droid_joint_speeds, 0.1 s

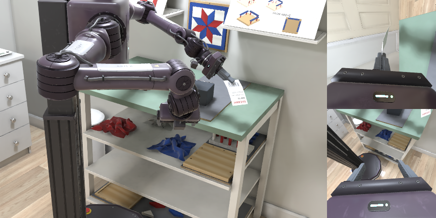R joints 96 108 -101 125 -70 41 23, 297 -286 188, 1 74 -67, 100 -1 0, 95. L joints 62 67 -83 121 -15 -21 -21, 550 112 176, 70 -52 -50, -27 45 -85, 0. Torso joints 748. Base. Camera 187 -1353 730, 6 90 -42, 100 -4 4

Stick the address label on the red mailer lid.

[0.00, 0.01, 0.00, 0.01, 0.00, 0.00, 0.00, 0.14, 0.15, -1.20, 0.20, -0.37, -0.85, -1.64, 0.97, 1.00, -0.001, 0.000, 0.000, 0.00]
